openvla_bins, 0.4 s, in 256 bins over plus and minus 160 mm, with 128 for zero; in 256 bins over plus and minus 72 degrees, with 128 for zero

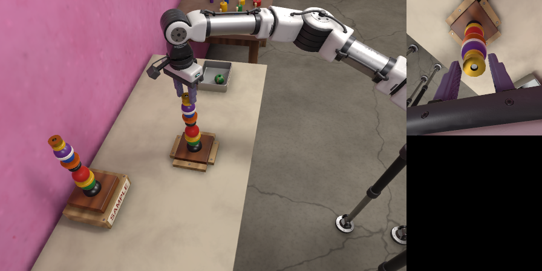R -50 -118 854, 7 62 78, -75 -48 45, 41. Base. Camera 1612, -7 -62 -78

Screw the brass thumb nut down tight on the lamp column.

128 128 128 122 76 63 96 128 128 128
